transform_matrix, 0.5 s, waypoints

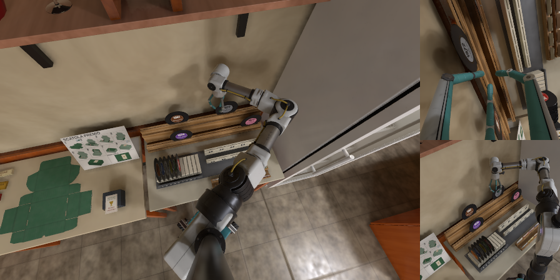R 422 -603 344, -1 0 -100, -10 99 1, 32, tips 0 -22 199, 20 11 200, -19 11 200. Base. Head -49 64. Camera 14 -59 1270, 29 -32 -90, -75 -66 0
matrix: -0.995 -0.103 -0.006 0.422 -0.103 0.995 0.005 -0.603 0.006 0.005 -1.000 0.344; gripper: 0.032; thumb: 0.000 -0.022 0.199; index: 0.020 0.011 0.200; middle: -0.019 0.011 0.200
base: 0.000 0.000 0.000
head: -0.850 1.121

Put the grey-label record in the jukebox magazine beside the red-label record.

matrix: -0.996 0.090 0.002 0.421 0.090 0.996 0.002 -0.706 -0.002 0.002 -1.000 0.339; gripper: 0.033; middle: -0.020 0.011 0.199
head: -0.848 1.121
